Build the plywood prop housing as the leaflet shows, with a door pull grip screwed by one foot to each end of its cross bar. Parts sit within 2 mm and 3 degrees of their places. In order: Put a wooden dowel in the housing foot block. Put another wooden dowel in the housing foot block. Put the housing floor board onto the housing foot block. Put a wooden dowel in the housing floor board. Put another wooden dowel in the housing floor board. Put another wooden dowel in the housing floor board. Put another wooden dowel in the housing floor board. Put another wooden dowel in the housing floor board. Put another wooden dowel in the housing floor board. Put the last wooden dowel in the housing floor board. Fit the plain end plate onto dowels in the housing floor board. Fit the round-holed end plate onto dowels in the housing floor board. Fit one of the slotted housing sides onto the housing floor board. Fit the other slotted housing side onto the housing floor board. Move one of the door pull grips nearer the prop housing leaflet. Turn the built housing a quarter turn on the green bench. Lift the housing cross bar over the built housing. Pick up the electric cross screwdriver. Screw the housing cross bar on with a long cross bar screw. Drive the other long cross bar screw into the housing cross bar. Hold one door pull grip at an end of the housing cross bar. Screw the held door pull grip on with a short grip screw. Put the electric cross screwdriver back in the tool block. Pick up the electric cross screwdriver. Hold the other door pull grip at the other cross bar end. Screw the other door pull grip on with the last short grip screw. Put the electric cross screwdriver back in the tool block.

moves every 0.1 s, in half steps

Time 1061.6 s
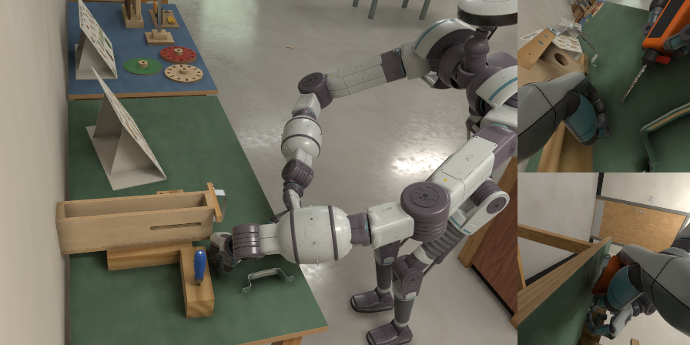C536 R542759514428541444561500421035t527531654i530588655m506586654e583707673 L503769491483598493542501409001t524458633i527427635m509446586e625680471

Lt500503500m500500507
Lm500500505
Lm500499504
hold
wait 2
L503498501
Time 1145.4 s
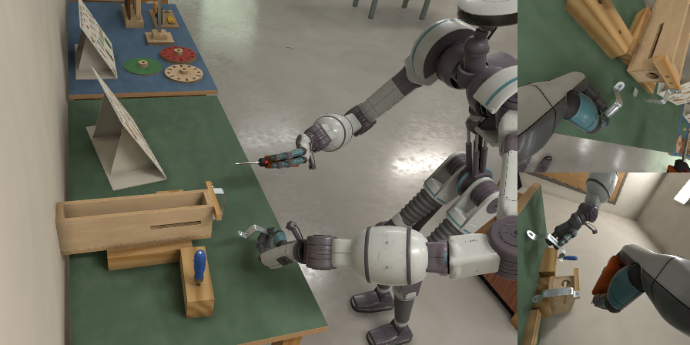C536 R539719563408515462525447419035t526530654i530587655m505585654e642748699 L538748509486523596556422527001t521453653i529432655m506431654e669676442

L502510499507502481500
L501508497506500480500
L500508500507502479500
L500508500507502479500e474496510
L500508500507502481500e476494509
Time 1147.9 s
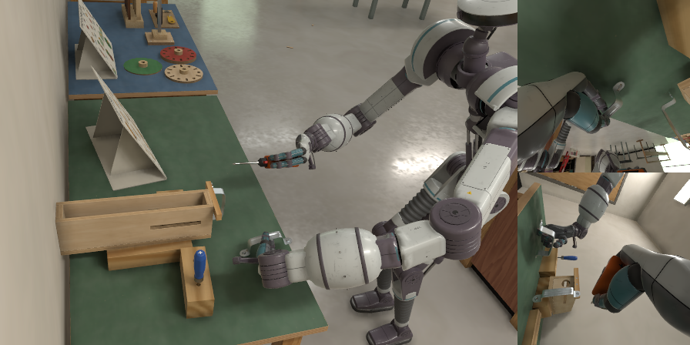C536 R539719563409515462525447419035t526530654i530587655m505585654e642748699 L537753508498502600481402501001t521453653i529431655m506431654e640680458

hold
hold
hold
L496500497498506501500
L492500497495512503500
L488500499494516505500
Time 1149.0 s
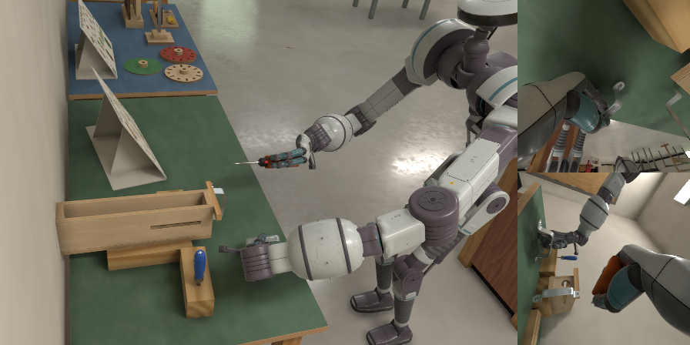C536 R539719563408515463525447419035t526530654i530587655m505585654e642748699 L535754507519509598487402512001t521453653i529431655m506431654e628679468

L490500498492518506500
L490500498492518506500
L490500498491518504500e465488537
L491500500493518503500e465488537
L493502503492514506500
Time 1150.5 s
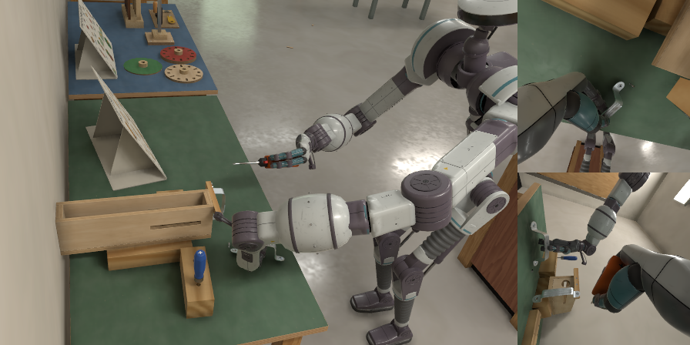C536 R539719563409515462525447419035t526530654i530587655m505585654e642748699 L533757507538540583508409540001t521453653i529431655m506431654e623670470

L500496504491500504500
L500498504490500503500
L500498504490500503500
L500498504492500502500
L502498504492500502500
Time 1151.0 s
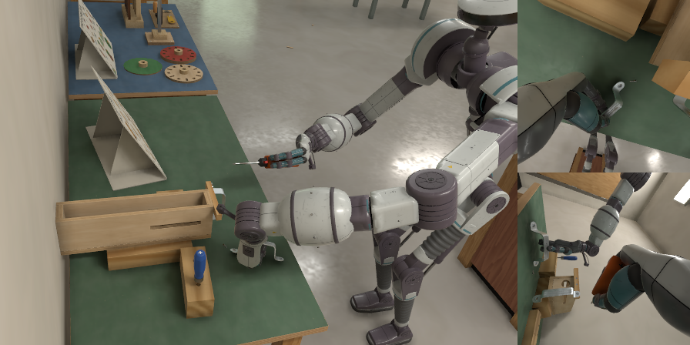C536 R539719563409515462525447419035t526530654i530587655m505585654e642748699 L533757508537547580511412547001t521453653i529431655m506431654e624667468

L500498504490500503500
L500498504490500503500
L501498506491500504500
L501498506491500504500e502482495
L501498506490500503500
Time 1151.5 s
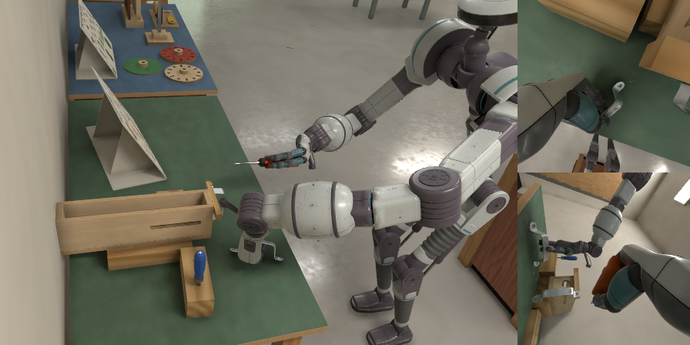C536 R539719563409515462525447419035t526530654i530587655m505585654e642748699 L533757509535555576513417554001t521453653i529431655m506431654e625663466

L500496504492498502500
L502500504492500502500
L501498502494500501500
L501498502496500502500
hold
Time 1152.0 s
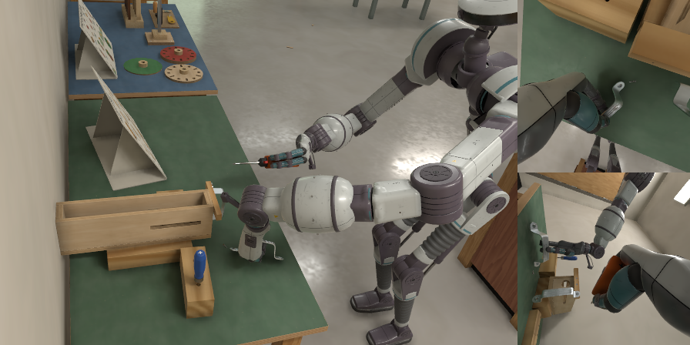C536 R539719563409515462525447419035t526530654i530587655m505585654e642748699 L533757510534560572514421559001t521453653i529431655m506431654e625661466

L500500500498500501500
hold
hold
hold
L505486496
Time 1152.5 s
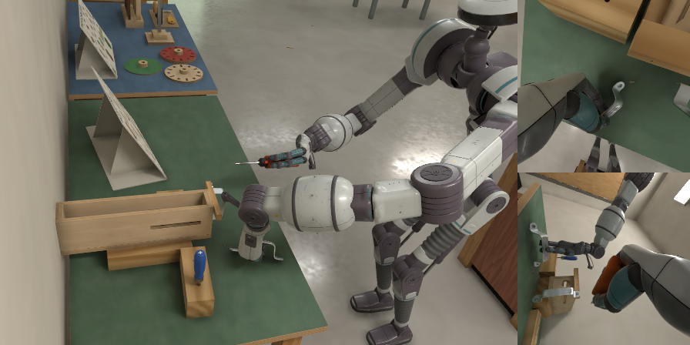C536 R539719563409515462525447419035t526530654i530587655m505585654e642748699 L533757510534561572514421560001t521453653i529431655m506431654e625661466

L509476487
L512474470
L514482455
L513486454
L510486460e514488487
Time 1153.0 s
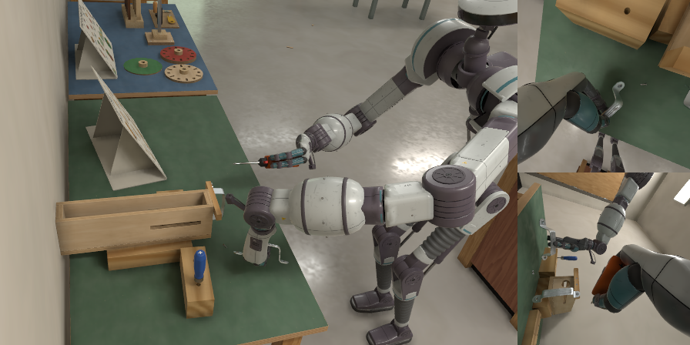C536 R539719563409515462525447419035t526530654i530587655m505585654e642748699 L536751501534561572514421560001t521453653i529431655m506431654e629658461

L507490472t505477491e507490492
L503494483e505494496
L503498492
L502496495
hold
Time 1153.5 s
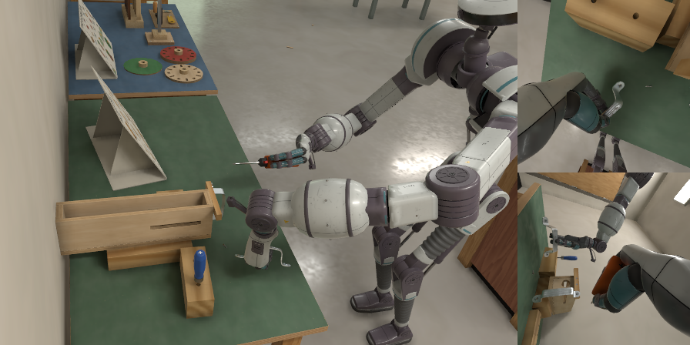C536 R539719563409515462525447419035t526530654i530587655m505585654e642748699 L536750498534561572514421560001t521453653i529431655m506431654e631657460

hold
hold
R516512501501504497500
R534528497504508494500
R550542476511508490500 L500500500
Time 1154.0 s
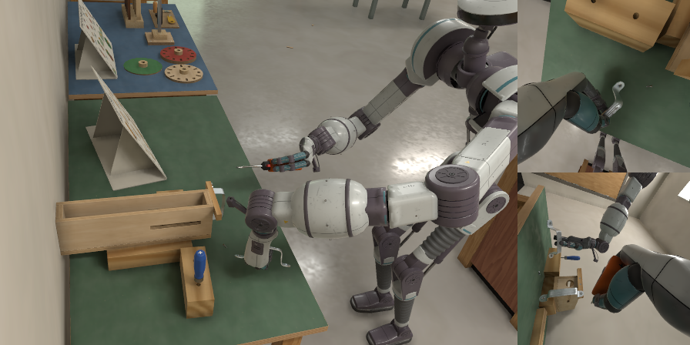C536 R543723563408518466521448417035t526530654i530587655m505585654e647751697 L536750498534561572514421560001t521453653i529431655m506431654e631657460

R555544449518506491500
R549542427525502492500
R541538414530498492500
R531540412533492495500e440494453
R526552415531488496500e432488460
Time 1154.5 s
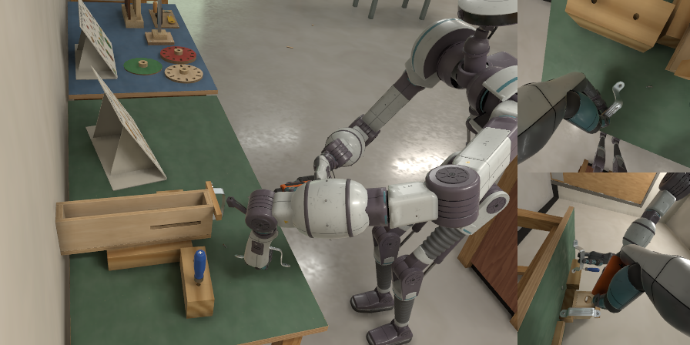C536 R554735543409530471520469407035t526530654i530587655m505585654e645754685 L536750498534561572514421560001t521453653i529431655m506431654e631657460

R512564423532486498500e423478468
R499570429531486500500e415470472
R484570443529484501500e410460479
R472566456527484500500e411456485
R465550473518488500500e429462490
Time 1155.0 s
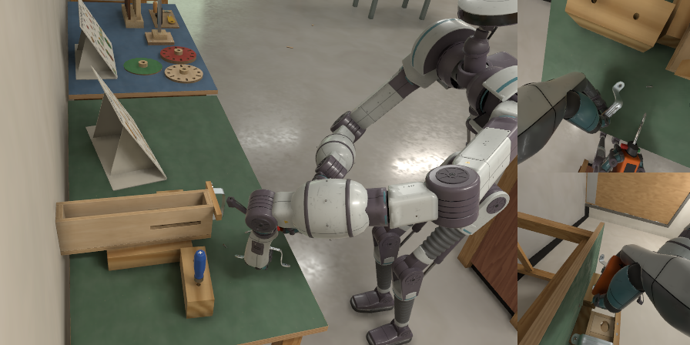C536 R553751528412535469531492405035t526530654i530587655m505585654e626748677 L536750498534561572514421560001t521453653i529431655m506431654e630657460

R468536484511494499500e454474491
R473528491e474486492
R476522492e482490491
R481520493
R486512494
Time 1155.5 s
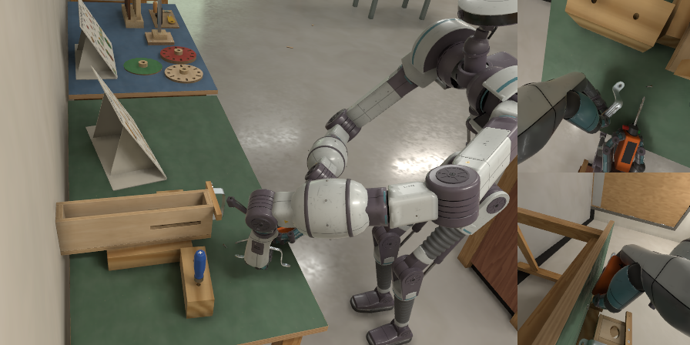C536 R546760525413536468533497406035t526530654i530587655m505585654e620744674 L536750498534561572514421560001t521453653i529431655m506431654e631657460

R491506495
R495502498
hold
hold
hold
R495502498
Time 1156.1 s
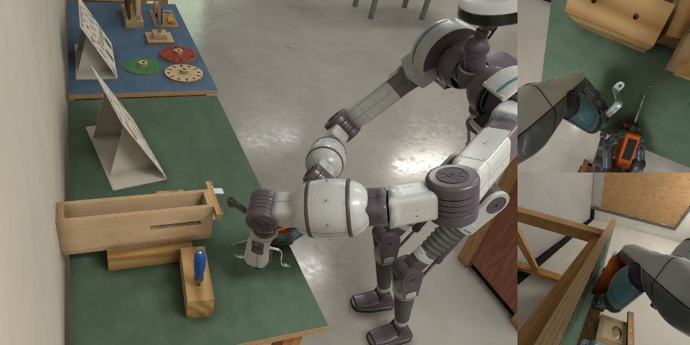C536 R544761524413537468533497406035t526530654i530587655m505585654e619744673 L536750498534561572514421560001t521453653i529431655m506431654e630657460

R488506494
R484508494
R487506495
R488504497
R492502497
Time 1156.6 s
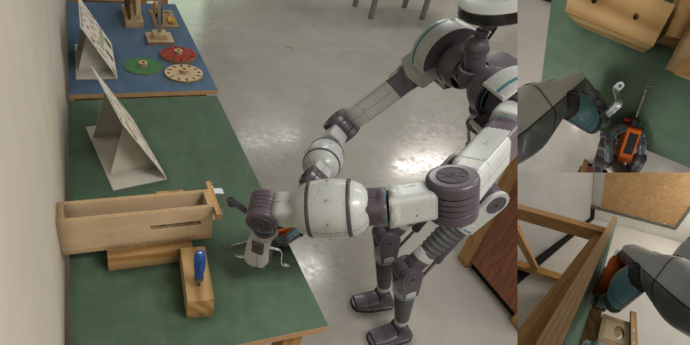C536 R541762523413537468533497406035t526530654i530587655m505585654e617743672 L536750498534561572515421560001t521453653i529431655m506431654e630657460

R490502498
R490502498
R490502498
R493502499
R491502500
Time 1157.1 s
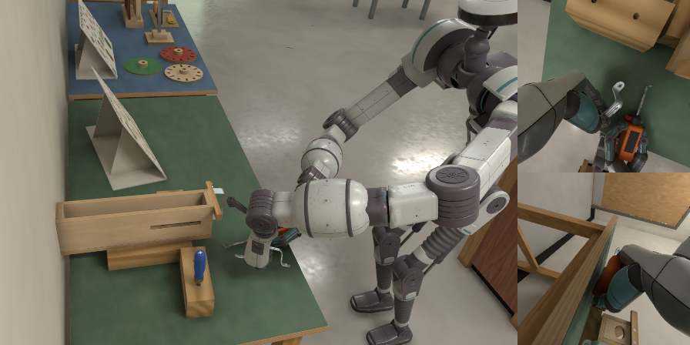C536 R540762523413537468533497406035t526530654i530587655m505585654e616742671 L536750498534561572514421560001t521453653i529431655m506431654e630657460

R490502498
R490502498
R492502497
R493502499
R493502499
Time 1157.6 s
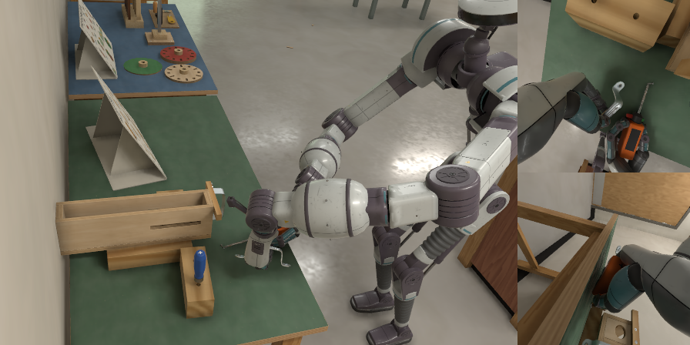C536 R538762522413537468533497406035t526530654i530587655m505585654e615742670 L536750498534561572515421560001t521453653i529431655m506431654e630657460

R490502498
R490502498
hold
hold
hold
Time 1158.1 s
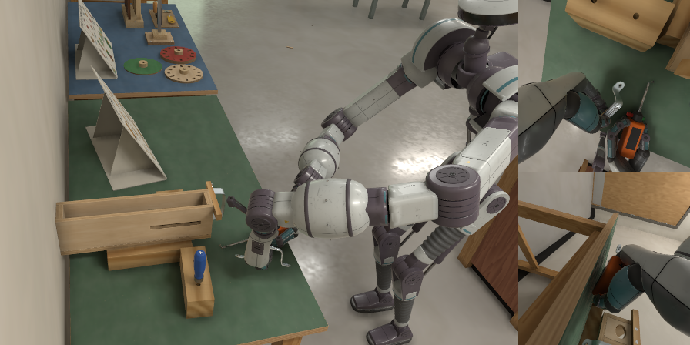C536 R537762522413537468533497406035t526530654i530587655m505585654e614741670 L536750498534561572515421560001t521453653i529431655m506431654e630657460

hold
R498496501501500497500
R500492500502500495500
R503490496502500495500
R505490496502500495500
R505492496
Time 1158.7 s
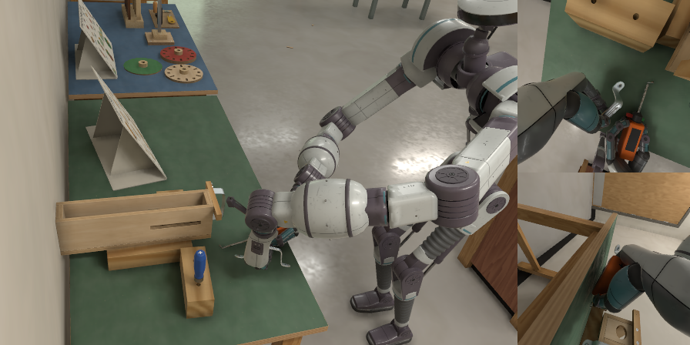C536 R537761521414540469533497406035t526530654i530587655m505585654e612740670 L536750498534561572514421560001t521453653i529431655m506431654e630657460

hold
R502498499
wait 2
R502500499
R501500497499498498500
hold
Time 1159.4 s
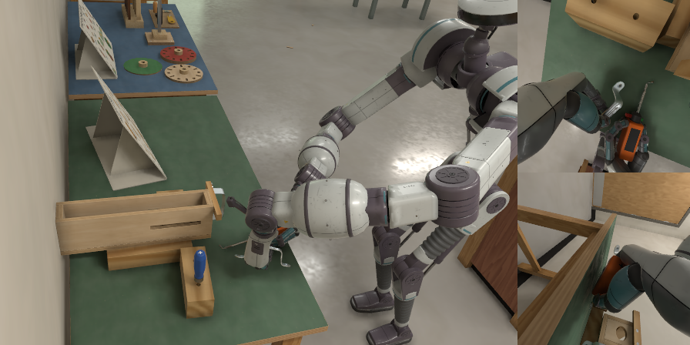C536 R538761521414540468533497406035t526530654i530587655m505585654e611739670 L536750498534561572514421560001t521453653i529431655m506431654e630657460

R496500497
R496500497
R494500496
R495500498
R495500498
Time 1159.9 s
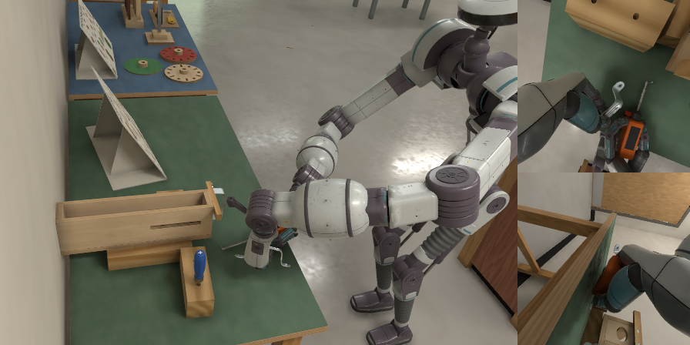C536 R536761520414540468534496406035t526530654i530587655m505585654e610738669 L536750498534561572514421560001t521453653i529431655m506431654e631657460

R496500497
R496498497
hold
hold
hold
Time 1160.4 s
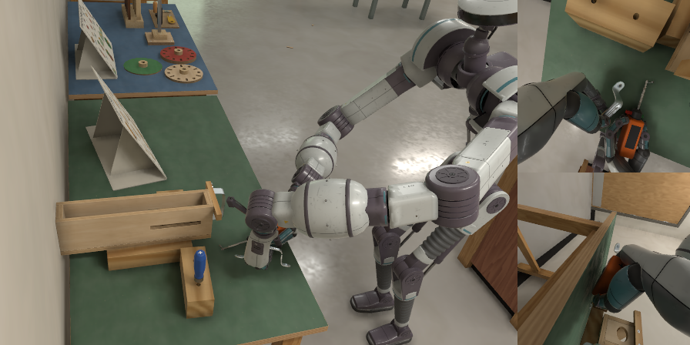C536 R536761520414540468534496406035t526530654i530587655m505585654e610738668 L536750498534561572514421560001t521453653i529431655m506431654e630657460

R505498502
R509498505
R513500505502502499500
R512500507
R510500506
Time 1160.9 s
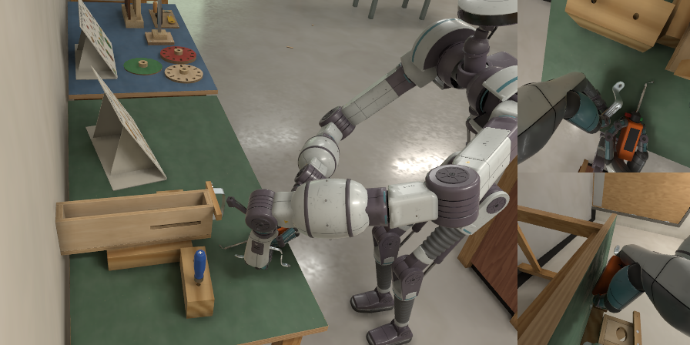C536 R538761520414541469533497406035t526530654i530587655m505585654e611739669 L536750498534561572514421560001t521453653i529431655m506431654e630657460

R502500508
R497500504
R496500502
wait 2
R497498499
R496498500
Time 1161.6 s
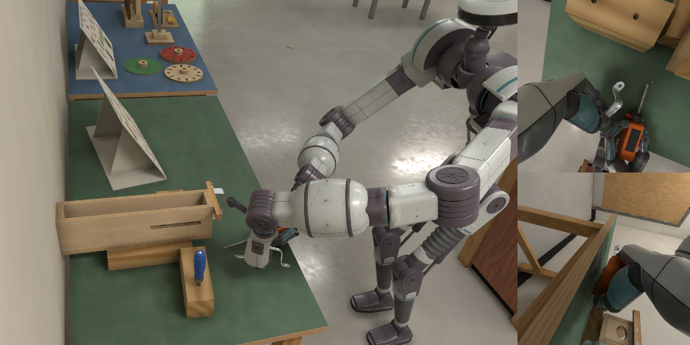C536 R537761521414540469533497406035t526530654i530587655m505585654e611739670 L536750498534561572514421560001t521453653i529431655m506431654e630657460

R495498498
R495500498
R495498498
R495498498
R495498498
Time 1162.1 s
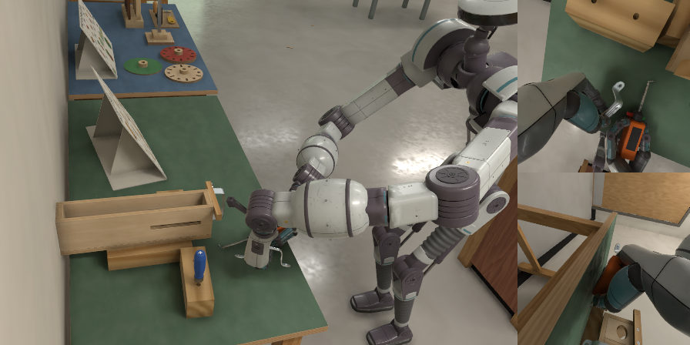C536 R536761521414540469533497406035t526530654i530587655m505585654e610739669 L536750498534561572514421560001t521453653i529431655m506431654e630657460

R496500500
hold
R500500500
hold
hold
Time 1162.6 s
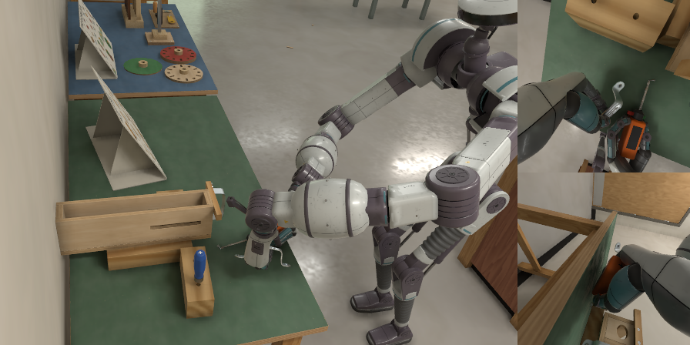C536 R535761521414540469533497406035t526530654i530587655m505585654e610738669 L536750498534561572514421560001t521453653i529431655m506431654e630657460

hold
R503496501
R504494503
R500490504
R494488505498498501500
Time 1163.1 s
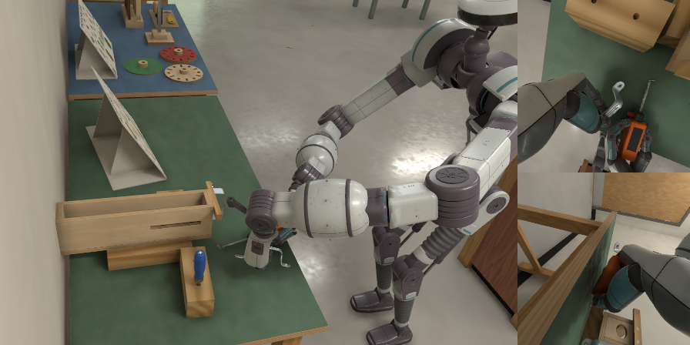C536 R535760521414541469533497406035t526530654i530587655m505585654e610738670 L536750498534561572514421560001t521453653i529431655m506431654e630657460

R484492503497498504500
R476502501
R474504497499500503500
R480500494
R489502496
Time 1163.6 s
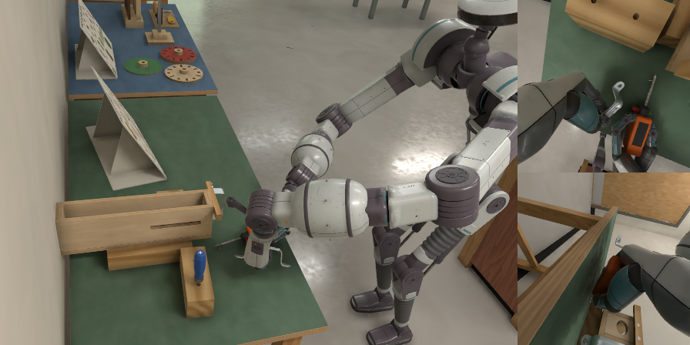C536 R530760521413538468534497406035t526530654i530587655m505585654e607736669 L536750498534561572514421560001t521453653i529431655m506431654e630657460

R497502499
hold
hold
R500498500
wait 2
R502500499
R502502499
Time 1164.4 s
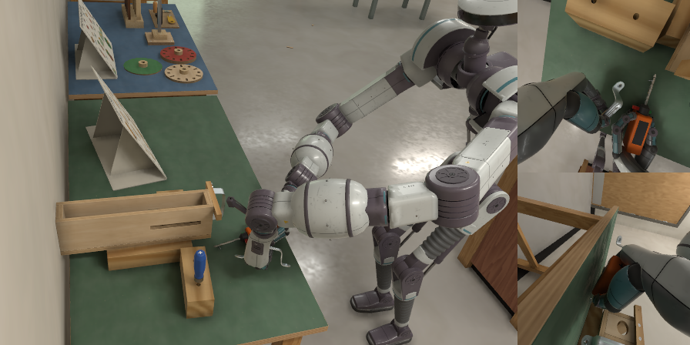C536 R530761521413538468534496406035t526530654i530587655m505585654e607736669 L536750498534561572514421560001t521453653i529431655m506431654e630657460

hold
R501502502
R503502501
hold
hold
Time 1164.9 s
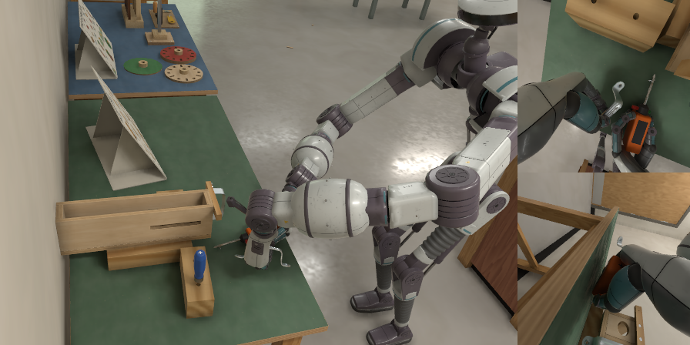C536 R530761521413538467534496406035t526530654i530587655m505585654e608737669 L536750498534561572514421560001t521453653i529431655m506431654e630657460

hold
hold
hold
R504500503
R506500504
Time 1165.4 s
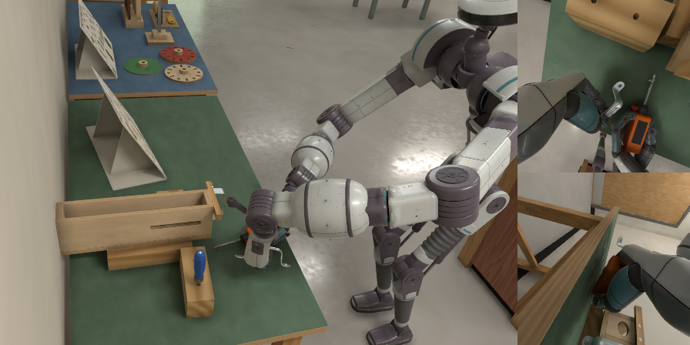C536 R530761521413538467534496406035t526530654i530587655m505585654e608737669 L536750498534561572514421560001t521453653i529431655m506431654e630657460

R509500505
R509498505 Lt503476491i501515494m500507497
R509498505
R509498505
R509498505
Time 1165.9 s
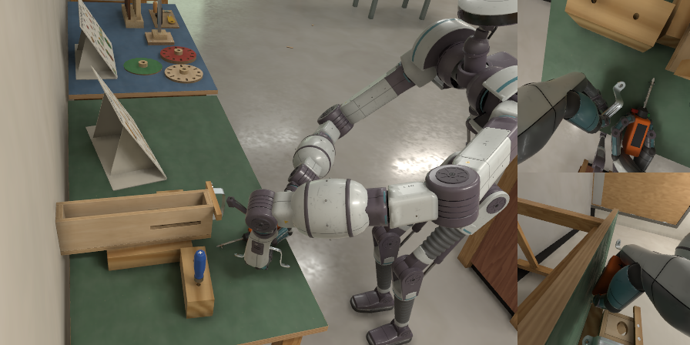C536 R532761522413538467534497406035t526530654i530587655m505585654e610738670 L536750498534561572514421560002t522453653i531432655m505431654e630657460

R509498505
R511498504
R511498504
R510498502
R508498503t503528492
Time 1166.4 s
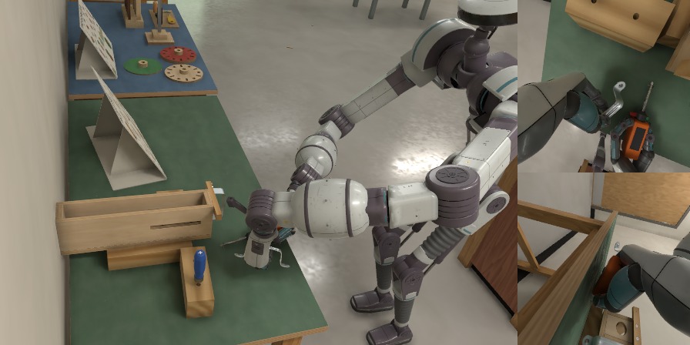C536 R535761523413538467534496406035t526530654i530587655m505585654e611739671 L536750498534561572514421560002t522453653i531432655m505431654e630657460

hold
hold
hold
R503500501
R507498501
